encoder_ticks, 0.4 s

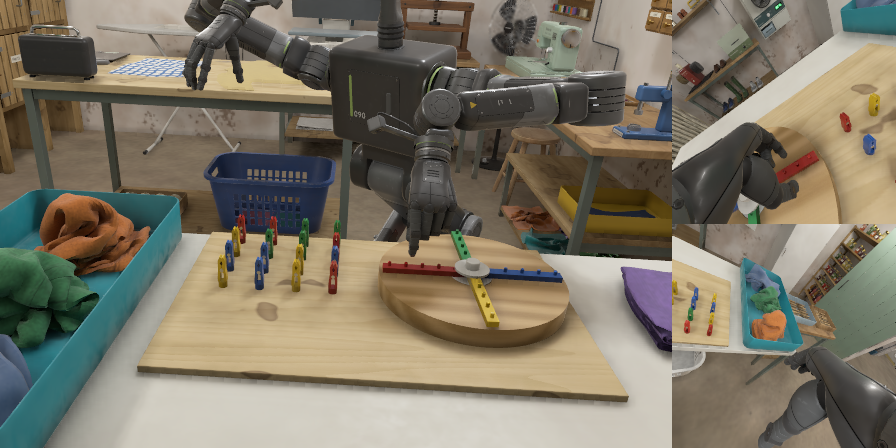R joints 135 53 -89 121 -90 91 -112, 437 -185 273, 0 0 -100, 100 0 0, 96, tips 15 -12 123, 21 106 124, 4 106 125, -13 107 122, -28 104 102. L joints 131 70 -122 117 62 -75 88, 506 369 96, 5 -7 -100, -81 -59 0, 22, tips 15 -21 124, 15 -73 126, 6 -43 72, -10 -40 62, -21 -39 57. Torso joints 188. Base. Camera 1253 773 510, -72 -55 -42, -62 78 4
3587,2652,1034,3420,1021,3078,769,96,15,-12,123,21,106,124,4,106,125,-13,107,122,-28,104,102,3535,2843,665,3378,2749,1193,3052,22,15,-21,124,15,-73,126,6,-43,72,-10,-40,62,-21,-39,57,188,0,0,2048

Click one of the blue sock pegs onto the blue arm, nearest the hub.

3584,2653,1032,3423,1019,3075,771,96,15,-12,123,21,106,124,4,106,125,-13,107,122,-28,104,102,3458,2653,708,3302,2760,1218,3202,22,15,-21,124,15,-72,126,6,-43,74,-10,-39,65,-22,-39,59,190,0,0,2048
